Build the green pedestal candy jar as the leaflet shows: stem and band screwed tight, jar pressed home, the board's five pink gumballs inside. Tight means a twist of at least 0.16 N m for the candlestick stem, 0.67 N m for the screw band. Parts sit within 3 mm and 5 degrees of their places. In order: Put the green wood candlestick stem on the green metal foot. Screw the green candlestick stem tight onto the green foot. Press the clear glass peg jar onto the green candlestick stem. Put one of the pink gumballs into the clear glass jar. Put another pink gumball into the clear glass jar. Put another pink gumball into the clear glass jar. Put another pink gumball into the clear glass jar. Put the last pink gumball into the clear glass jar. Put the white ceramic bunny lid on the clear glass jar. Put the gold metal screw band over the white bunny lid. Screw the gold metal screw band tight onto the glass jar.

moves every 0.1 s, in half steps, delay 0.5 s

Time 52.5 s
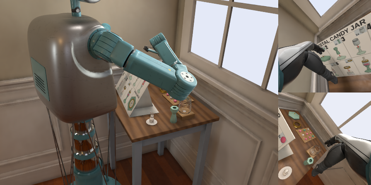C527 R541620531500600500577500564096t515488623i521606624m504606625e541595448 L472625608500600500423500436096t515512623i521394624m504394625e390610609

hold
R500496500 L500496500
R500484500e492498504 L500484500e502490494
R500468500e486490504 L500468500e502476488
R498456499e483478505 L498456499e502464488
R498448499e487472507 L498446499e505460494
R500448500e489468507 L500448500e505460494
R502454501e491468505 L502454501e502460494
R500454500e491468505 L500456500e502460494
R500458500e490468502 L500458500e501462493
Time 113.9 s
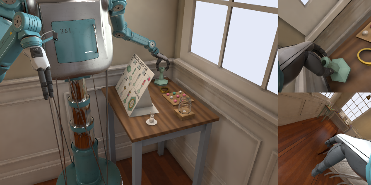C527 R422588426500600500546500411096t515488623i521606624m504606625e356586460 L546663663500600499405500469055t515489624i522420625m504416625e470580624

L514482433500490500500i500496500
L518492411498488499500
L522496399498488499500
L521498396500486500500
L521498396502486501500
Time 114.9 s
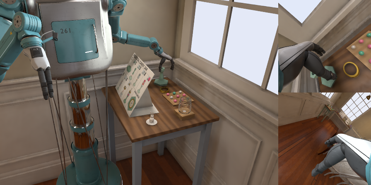C527 R422588426500600500546500411096t515488623i521606624m504606625e356586460 L550655638500600499409500459084t515503624i521404625m504404626e459587616

L521504396502488501500
L521504396502488501500e526522430
L523504397500486500500e531516444
L523504397500486500500e532512440
L521506396500486500500
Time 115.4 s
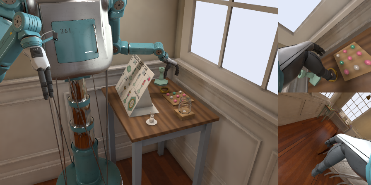C527 R422588426500600500546500411096t515488623i521606624m504606625e356586460 L555655614501600499415500448084t515503624i521404625m504404626e462600596

L522506395500488500500
L521506396500488500500
L520504398500486500500e540496439
L518504406500488500500e545494464
L517504421500490500500e547494483
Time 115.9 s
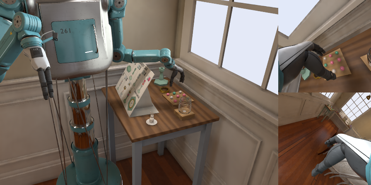C527 R422588426500600500546500411096t515488623i521606624m504606625e356586460 L561656586500600500422500438084t515503624i521404625m504404626e469605578

L513504444499492502500e539494493
L507502463e529494501
L503502481500498500500e516496504
hold
hold
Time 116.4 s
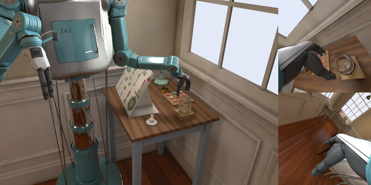C527 R422588426500600500546500411096t515488623i521606624m504606625e356586460 L567657556500600500431500428084t515503624i521404625m504404626e479605561

hold
hold
hold
hold
L504510502i500501500
